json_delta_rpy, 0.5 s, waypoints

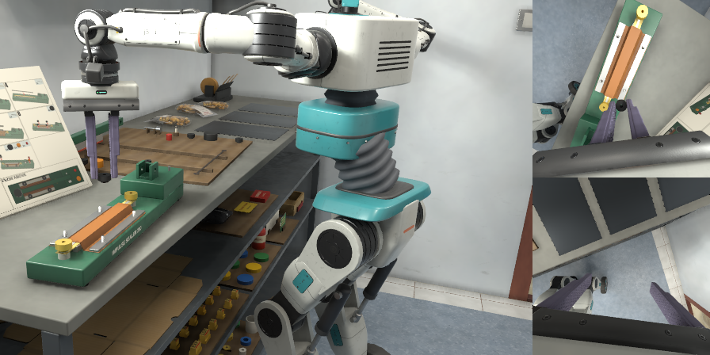R 360 -399 198, 0 0 -100, -13 -99 0, 128. L 172 658 115, 0 -1 -100, 52 85 -1, 24. Base. Camera -666 1231 428, 59 -75 -30, -77 -63 5

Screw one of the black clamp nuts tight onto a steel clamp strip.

{"right": {"position": {"x": 0.3, "y": -0.3, "z": 0.1}}, "left": {"position": {"x": -11.3, "y": 18.3, "z": -28.5}, "rotation": {"roll": 0.1, "pitch": 0.1, "yaw": 8.6}, "grip": 0.00}}
